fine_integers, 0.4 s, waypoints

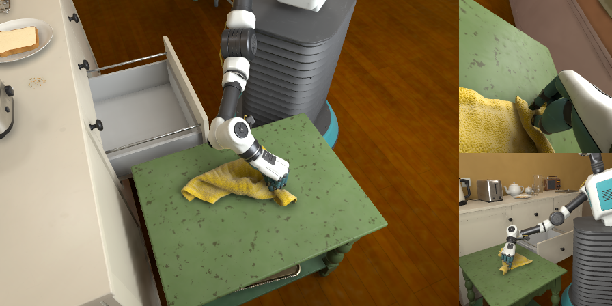R 590 187 556, 15 21 -97, -24 96 18, 0, tips 7 35 124, 17 48 125, 6 45 63, -10 43 56, -22 42 51. Camera 1096 310 1383, -53 -29 -80, -48 88 0
58953,18713,55611,-3339,29339,2944,0,703,3534,12433,1732,4785,12453,629,4497,6290,-969,4292,5572,-2202,4172,5081

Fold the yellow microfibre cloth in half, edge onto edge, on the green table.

58748,18528,54974,-3328,29438,2889,967,1513,2350,12428,1568,6902,12559,629,4297,7105,-988,4092,6392,-2109,3974,5498
